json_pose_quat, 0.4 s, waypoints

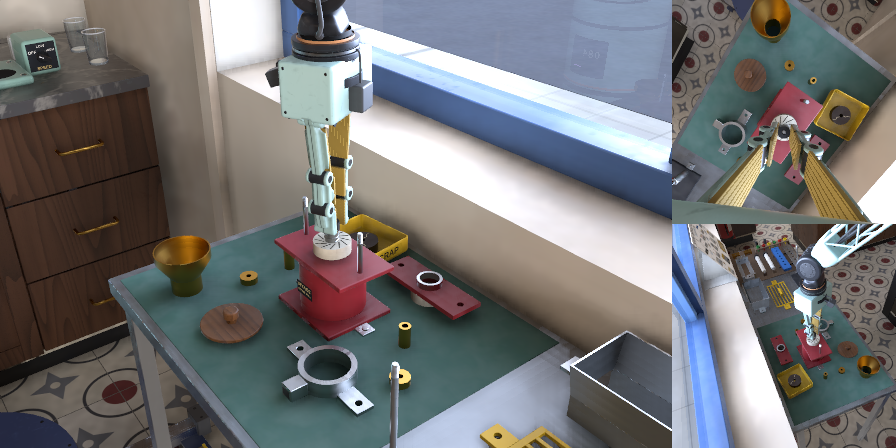R 589 -584 168, 0 0 -100, 89 46 0, 23. Base. Camera 68 -1357 677, 49 72 -49, 82 -57 -2
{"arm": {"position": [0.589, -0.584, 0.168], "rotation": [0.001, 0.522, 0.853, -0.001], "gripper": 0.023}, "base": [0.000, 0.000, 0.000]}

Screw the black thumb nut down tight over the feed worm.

{"arm": {"position": [0.589, -0.583, 0.168], "rotation": [0.001, 0.769, 0.640, -0.002], "gripper": 0.000}}
